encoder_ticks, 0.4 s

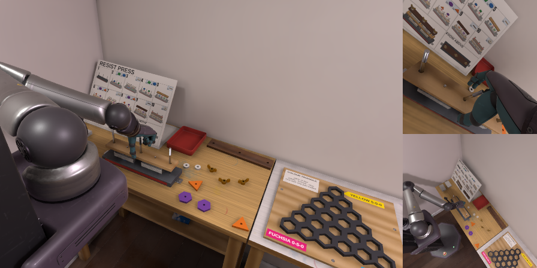R joints -78 85 -64 133 146 52 -79, 432 85 88, 3 -1 -100, 100 1 3, 71, tips 15 4 125, 23 89 125, 6 89 125, -10 41 61, -22 40 56. Torso joints 799. Base. Camera -204 -398 700, 77 30 -56, 41 -91 8
1166,3014,1320,3557,3707,2639,1148,71,15,4,125,23,89,125,6,89,125,-10,41,61,-22,40,56,799,0,0,2048

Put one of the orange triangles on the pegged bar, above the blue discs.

1142,2840,1132,3606,3441,2632,1188,69,15,5,125,23,89,125,6,89,125,-10,41,64,-21,39,58,799,0,0,2048
